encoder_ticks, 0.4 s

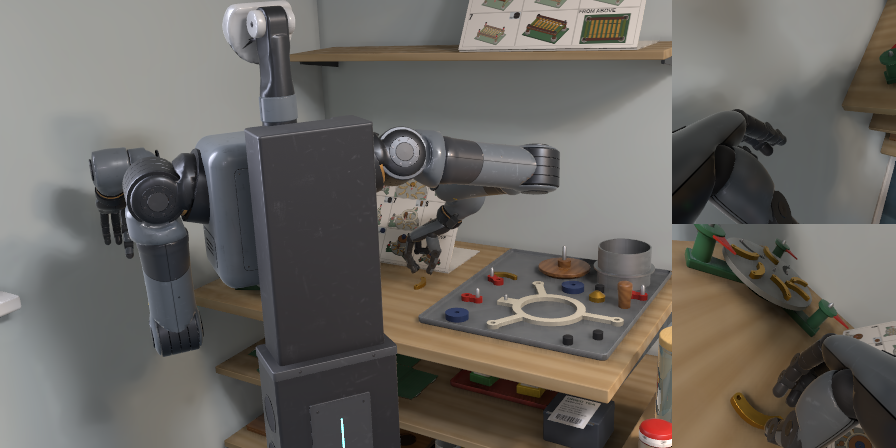R joints -22 78 2 106 105 -43 -49, 436 -445 843, 3 4 -100, 74 67 5, 21, tips 17 28 123, 25 66 124, 6 66 124, -13 40 67. L joints 8 -2 1 144 -3 -114 -1, 434 258 1027, 0 0 -100, -100 0 0, 96, tips 17 13 122, 29 -106 123, 6 -107 125, -18 -107 121. Torso joints 677. Base. Camera -1263 365 1530, 91 -31 -29, -35 -94 -7
1796,2939,2066,3256,3248,1553,1491,21,17,28,123,25,66,124,6,66,124,-13,40,67,2137,2022,2055,3684,2012,749,2036,96,17,13,122,29,-106,123,6,-107,125,-18,-107,121,677,0,0,2048

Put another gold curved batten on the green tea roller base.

1830,2924,2055,3231,3265,1507,1435,22,17,28,123,25,66,124,6,66,124,-13,40,67,2138,2022,2055,3683,2012,749,2036,96,17,13,122,29,-106,123,6,-107,125,-18,-107,121,677,0,0,2048
